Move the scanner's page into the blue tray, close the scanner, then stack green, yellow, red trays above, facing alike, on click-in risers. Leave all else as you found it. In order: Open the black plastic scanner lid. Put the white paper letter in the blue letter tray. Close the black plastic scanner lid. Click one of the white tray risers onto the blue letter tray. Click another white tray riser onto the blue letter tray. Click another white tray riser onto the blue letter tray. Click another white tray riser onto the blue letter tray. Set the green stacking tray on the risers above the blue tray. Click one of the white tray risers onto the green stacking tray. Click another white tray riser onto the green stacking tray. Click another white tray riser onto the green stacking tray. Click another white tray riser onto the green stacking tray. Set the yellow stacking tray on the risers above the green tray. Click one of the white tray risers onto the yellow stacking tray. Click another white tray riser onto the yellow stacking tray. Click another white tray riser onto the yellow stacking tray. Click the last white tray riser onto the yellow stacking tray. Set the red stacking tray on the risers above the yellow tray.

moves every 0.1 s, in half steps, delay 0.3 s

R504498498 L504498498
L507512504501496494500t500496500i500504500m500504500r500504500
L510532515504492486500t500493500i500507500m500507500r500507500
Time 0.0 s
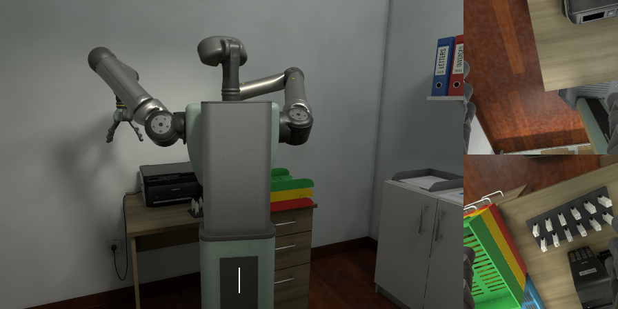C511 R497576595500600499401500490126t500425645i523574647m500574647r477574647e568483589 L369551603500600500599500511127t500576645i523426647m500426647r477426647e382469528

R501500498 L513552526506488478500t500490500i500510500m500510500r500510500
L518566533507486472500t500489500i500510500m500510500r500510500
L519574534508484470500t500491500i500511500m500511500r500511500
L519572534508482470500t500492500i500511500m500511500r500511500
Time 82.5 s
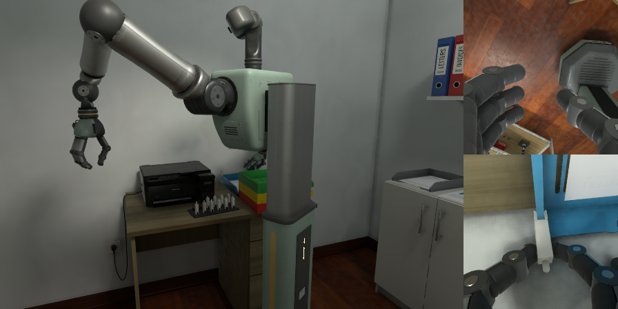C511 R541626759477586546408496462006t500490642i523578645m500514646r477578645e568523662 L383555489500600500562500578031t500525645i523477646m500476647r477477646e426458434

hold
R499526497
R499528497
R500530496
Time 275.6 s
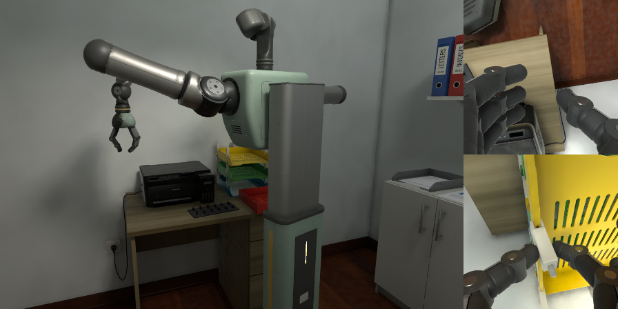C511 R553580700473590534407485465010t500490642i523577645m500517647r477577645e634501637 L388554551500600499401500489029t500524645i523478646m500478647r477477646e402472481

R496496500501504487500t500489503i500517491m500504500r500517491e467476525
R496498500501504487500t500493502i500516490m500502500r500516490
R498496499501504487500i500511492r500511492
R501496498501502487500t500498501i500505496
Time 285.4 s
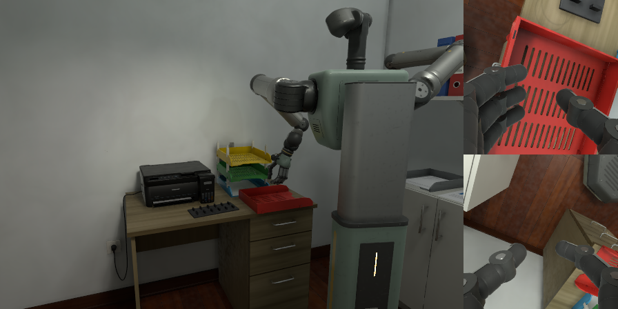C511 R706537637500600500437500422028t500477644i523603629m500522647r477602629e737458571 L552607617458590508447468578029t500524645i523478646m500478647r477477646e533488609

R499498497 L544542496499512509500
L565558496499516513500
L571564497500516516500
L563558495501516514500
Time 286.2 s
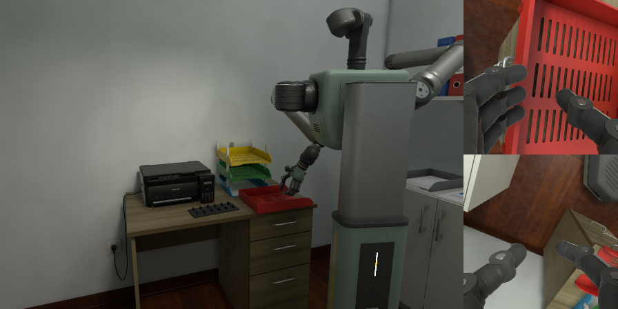C511 R706537638500600500437500422028t500477644i523603629m500522647r477602629e737458571 L568622617448584513463463585029t500524645i523478646m500478647r477477646e558505612

hold
hold
L499498497
hold
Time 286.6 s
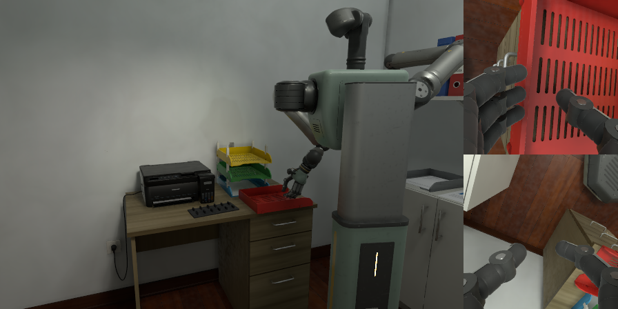C511 R705537637500600500437500422028t500477644i523603629m500522647r477602629e737458571 L570625617447584514465463586029t500524645i523478646m500478647r477477646e563508612

hold
L499498497
hold
hold
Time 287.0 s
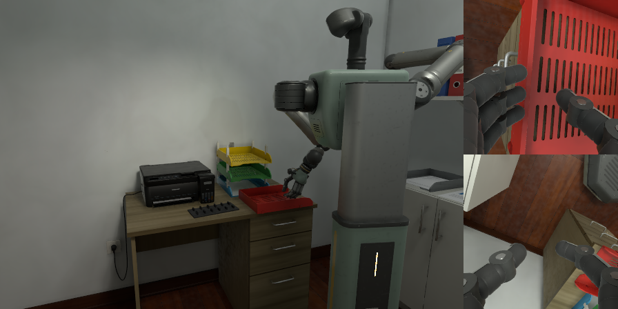C511 R705537637500600500437500422028t500477644i523603629m500522647r477602629e737458571 L570625617447584514465463586029t500524645i523478646m500478647r477477646e563508612

hold
L490520494500498500500
L483542490500496500500
L487552490e510538494
L494552494
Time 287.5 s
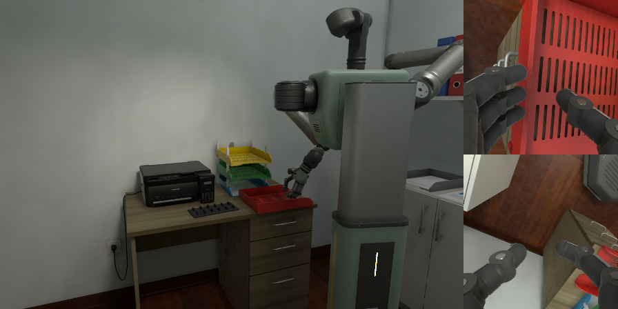C511 R705537637500600500437500422028t500477644i523603629m500522647r477602629e737458571 L570624616447584514465463586029t500524645i523478646m500478647r477477646e563508612

L498546496
L497542498e502542492
L499524497e499530495
Le497512498
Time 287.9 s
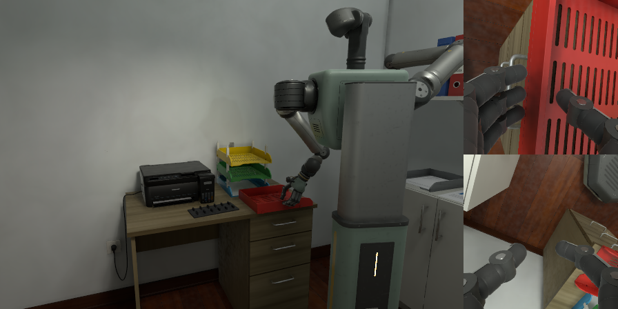C511 R705537637500600500437500422028t500477644i523603629m500522647r477602629e737458571 L568636615446583513463463585029t500524645i523478646m500478647r477477646e565516610

hold
R498498496 L498500499
hold
L498498499t500499500m500502500r500501500
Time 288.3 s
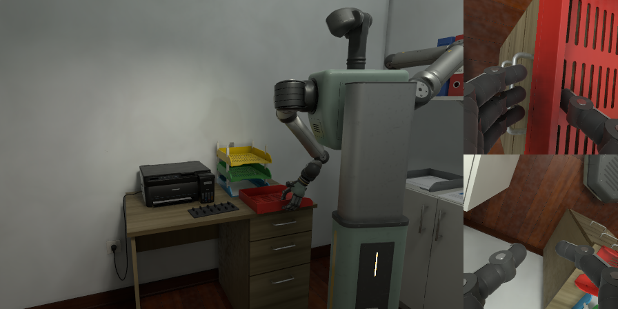C511 R705537637500600500437500422028t500477644i523603629m500522647r477602629e737458571 L568641615446583513464463585029t500524645i523478646m500478647r477477646e564522609

Lt500496500i500504500m500505500r500505500
Lm500505500
Lt500496500m500505500r500505500
Lt500496500i500504500m500505500r500505500
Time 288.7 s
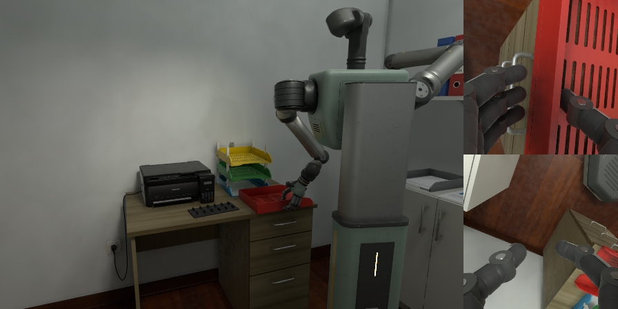C511 R705537637500600500437500422028t500477644i523603629m500522647r477602629e737458571 L568641615447583513464463585028t500524645i523478646m500479647r477478646e564522609

Lt500496500m500505500r500505500
Lt500496500i500504500m500505500r500505500
Lt500496501i500504501m500505500r500499500
Lt500496501i500504501m500505500r500499500
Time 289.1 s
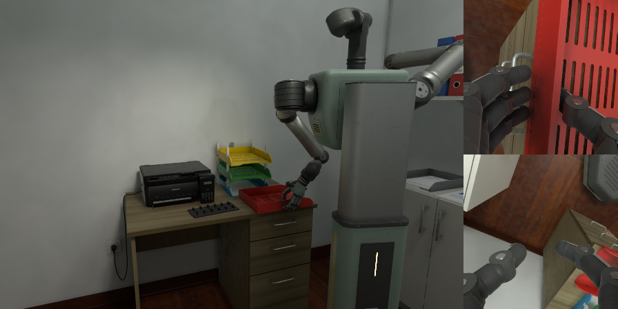C511 R705537637500600500437500422028t500477644i523603629m500522647r477602629e737458571 L568641615447584513463463585019t500520645i523482646m500484647r477483646e564522609

Lt500495500i500504500m500506500r500498500
Lt500494500i500506500m500506500
Lt500499500i500506500m500501500
Lt500500499i500505500m500500499
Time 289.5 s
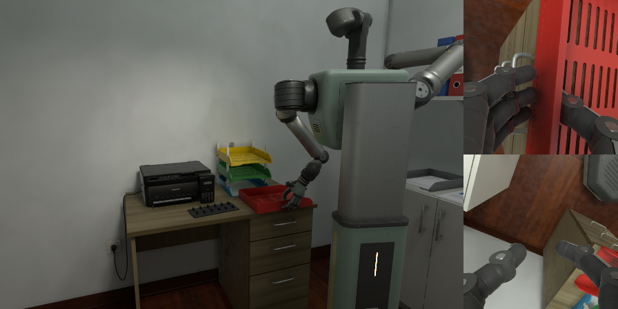C511 R705537637500600500437500422028t500477644i523603629m500522647r477602629e737458571 L568641615447583513464463585008t500515645i523487647m500490647r477484647e564522609

Lt500492497i500503499m500506498r500504499
Lt500478489i500508495m500514494r500511496
Lt500468481i500514492m500520491r500517493
Lt500466478i500515492m500523489r500518492
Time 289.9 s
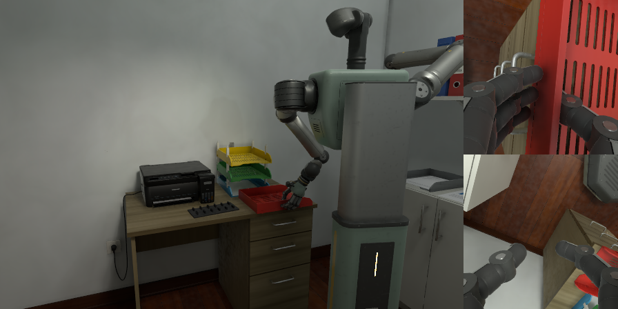C511 R705537637500600500437500422028t500477644i523603629m500522647r477602629e737458571 L568641615447583513463463585008t500515646i523493647m500490648r477484647e564522609

hold
L499496497m500523489
L500478496
L503458488
L512454463
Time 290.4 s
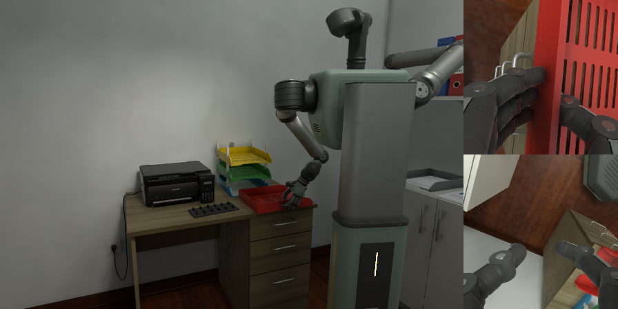C511 R705537637500600500437500422028t500477644i523603629m500522647r477602629e737458571 L568641615447584513463464586003t500512645i523496645m500491647r477487646e564522609

L521454440
L514436452503502502500e514462504
L500412477503504502500e515420506
Re498500503 L489398496502506501500e514388504
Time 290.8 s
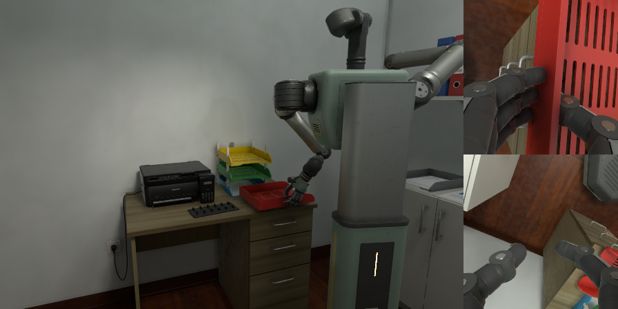C511 R705537637500600500437500422028t500477644i523603629m500522647r477602629e737458571 L570633610447584513463464586003t500512645i523496645m500491647r477487646e563517610

L484396504502506501500e504382498
L483392509502506501500e492388491
L483392509501506503500e492384482
L483392509501506503500e490384473
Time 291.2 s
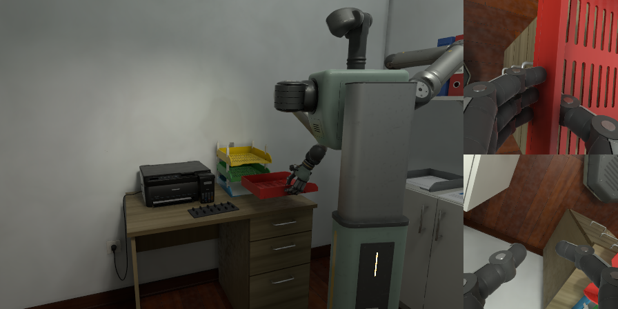C511 R705537637500600500437500422028t500477644i523603629m500522647r477602629e737458571 L570614606448584515467463587003t500512645i523496645m500491647r477487646e565502611

L484394507502508501500e493380461
L483392509502508501500e483386453
L481392510502508501500e465400452
L470400515502512501500i500512494e448416454
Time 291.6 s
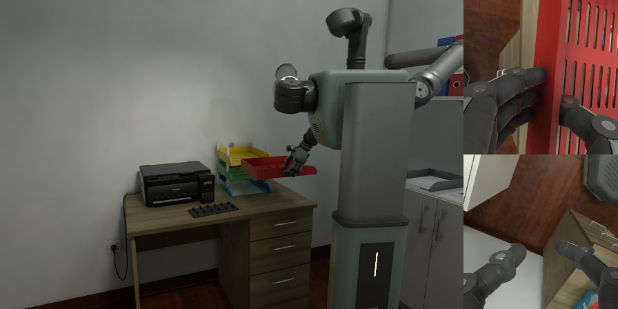C511 R705537637500600500437500422028t500477644i523603629m500522647r477602629e737458571 L567592608449584518471463588003t500512645i523496645m500492647r477487646e563476608

L458414524502518501500e437430454
L442442536502526501500e427454462
L430472545502534501500e419476472
L424488548502538501500e401498480
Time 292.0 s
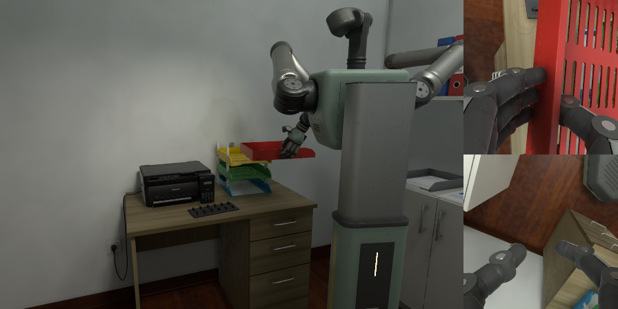C511 R705537637500600500437500422028t500477644i523603629m500522647r477602629e737458571 L562570611450584522479463591003t500512645i523496645m500492647r477487646e554454597

L425492546502536501500e391510476
L425494546502536501500e385516468
L425492546502538501500e366534459
L428492548502538501500e351558450
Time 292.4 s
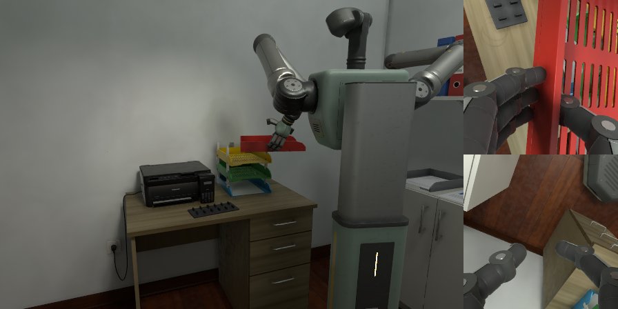C511 R705537637500600500437500422028t500477644i523603629m500522647r477602629e737458571 L547564621457584534502464593003t500512645i523496645m500492647r477487646e535447590

L428492553502538501500e346582438
L432492562503538499500e362598431
L435492569503538499500e389602433
L437494572502538501500e412598437
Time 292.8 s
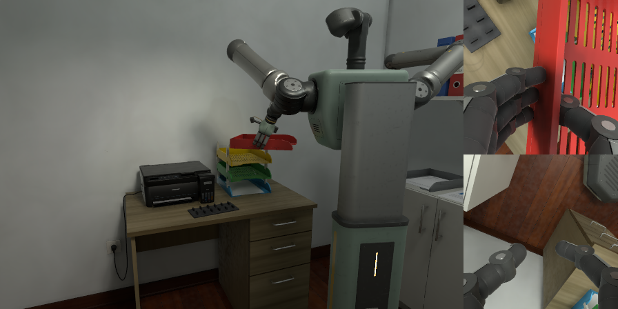C511 R705537637500600500437500422028t500477644i523603629m500522647r477602629e737458571 L532563633468584543528465589003t500512645i523496645m500492647r477487646e506454581

L436492574503538499500e439576446
L441490574503538499500m500523488e458558457
L440490576504538500500
L441492574503538499500
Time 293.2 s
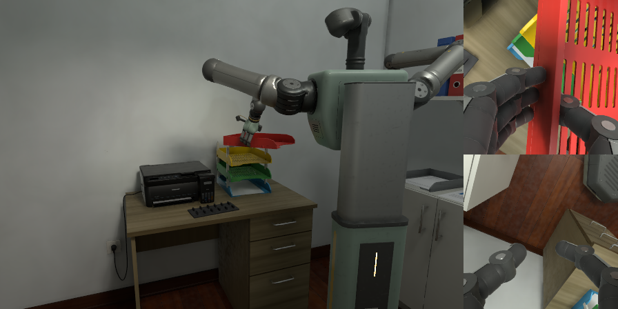C511 R705537637500600500437500422028t500477644i523603629m500522647r477602629e737458571 L519562646479585549549465580003t500512645i523496645m500492647r477487646e481475567

L442490580504538498500
L445490579504538498500
L445490579503538499500
L453492581503532499500
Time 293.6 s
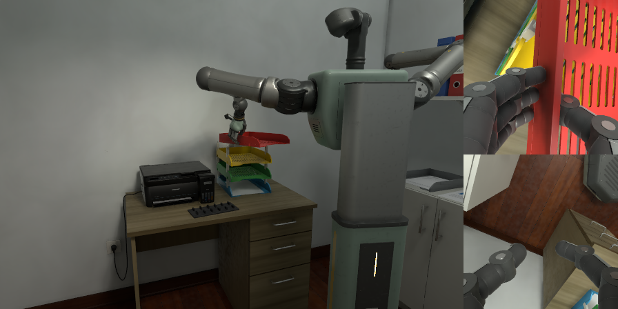C511 R705537637500600500437500422028t500477644i523603629m500522647r477602629e737458571 L503561665495585553571465562003t500512645i523496645m500492647r477487646e475484560

L464498581503524499500
L475502575503518499500
L480502567503514499500
L481500556501510498500
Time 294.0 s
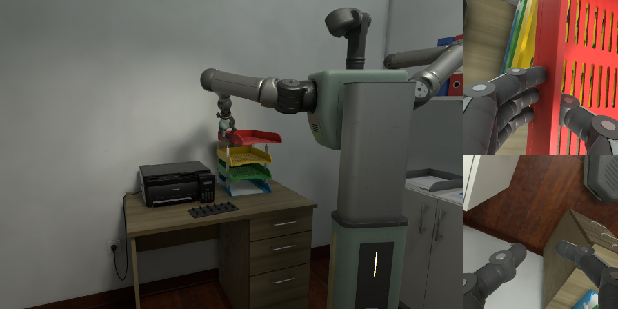C511 R705537637500600500437500422028t500477644i523603629m500522647r477602629e737458571 L493560680508585553583465544003t500512645i523496645m500492647r477487646e479485568

L485500547501508498500
L491498527503504499500
hold
hold
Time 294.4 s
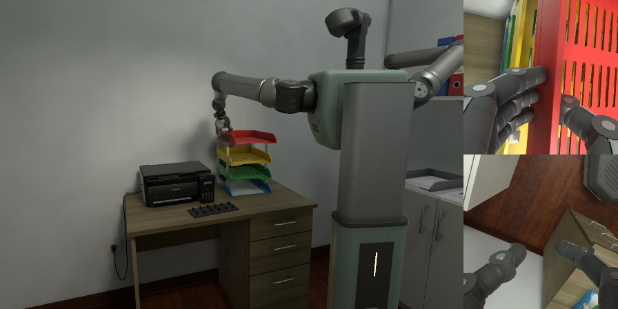C511 R705537637500600500437500422028t500477644i523603629m500522647r477602629e737458571 L487561697514585551587465534003t500512645i523496645m500492647r477488646e489487583

hold
L500496496502500497500
hold
L496502502502500497500
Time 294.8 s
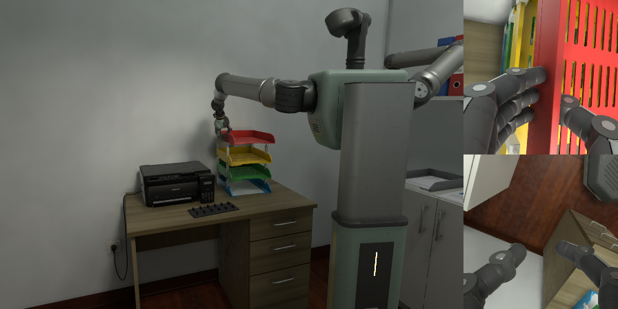C511 R705537637500600500437500422028t500477644i523603629m500522647r477602629e737458571 L486562699514584552588465532003t500512645i523496645m500492647r477488646e493488587

L487508511506502494500
L483516513506502494500
L487522511505502496500
L494516506
